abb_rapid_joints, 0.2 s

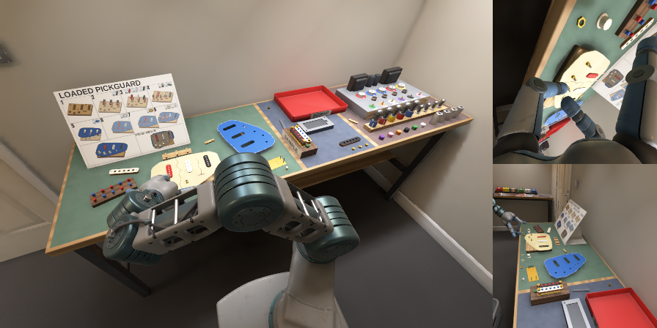R joints 31 -119 36 88 67 36 45, 478 287 94, 74 -11 -67, 66 -9 75, 0, tips 0 -30 157, 124 0 138, 0 -16 129, -124 0 139. Torso joints 475. Base. Head -13 47. Camera 18 145 647, 67 -16 -73, -23 -97 0
MoveAbsJ [30.8,-118.8,36.4,88.5,67.1,36.3,44.6], vmax, fine, tool0;
g_MoveTo 0.0;
Set_thumb [0.0,-30.2,157.4];
Set_index [124.0,0.0,138.1];
Set_middle [0.0,-16.1,129.2];
Set_ring [-123.6,0.0,138.5];
Set_torso [474.7];
Set_base [0.0,0.0,0.0];
Set_head [-13.2,46.6];

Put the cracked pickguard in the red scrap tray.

MoveAbsJ [31.2,-118.9,37.1,88.7,66.3,35.8,45.5], vmax, fine, tool0;
Set_thumb [0.0,-30.3,157.5];
Set_index [123.9,0.0,138.2];
Set_middle [0.0,-16.3,128.9];
Set_ring [-123.7,0.0,138.1];
